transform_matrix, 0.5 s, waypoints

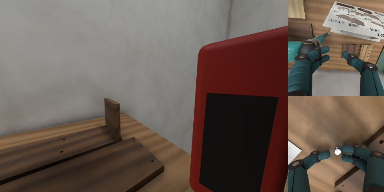R 407 197 8, 0 -1 -100, 68 -74 0, 23, tips 0 -21 129, 12 19 131, -12 19 130. L 376 310 323, 1 -1 -100, -1 100 -1, 31, tips 0 24 145, 12 -24 147, -12 -23 146. Base. Camera 174 -52 202, 82 -56 -14, -56 -83 0
right matrix: 0.738 0.675 -0.002 0.407 0.675 -0.738 -0.008 0.197 -0.007 0.004 -1.000 0.008; gripper: 0.023; thumb: 0.000 -0.021 0.129; index: 0.012 0.019 0.131; middle: -0.012 0.019 0.130
left matrix: -1.000 -0.010 0.008 0.376 -0.010 1.000 -0.009 0.310 -0.008 -0.009 -1.000 0.323; gripper: 0.031; thumb: 0.000 0.024 0.145; index: 0.012 -0.024 0.147; middle: -0.012 -0.023 0.146
base: 0.000 0.000 0.000

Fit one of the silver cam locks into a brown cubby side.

right matrix: 0.738 0.675 -0.001 0.407 0.675 -0.738 -0.008 0.197 -0.006 0.005 -1.000 0.005; gripper: 0.013; thumb: 0.000 -0.016 0.129; index: 0.012 0.014 0.131; middle: -0.012 0.015 0.130
left matrix: -1.000 -0.009 0.008 0.376 -0.009 1.000 -0.009 0.309 -0.008 -0.009 -1.000 0.323
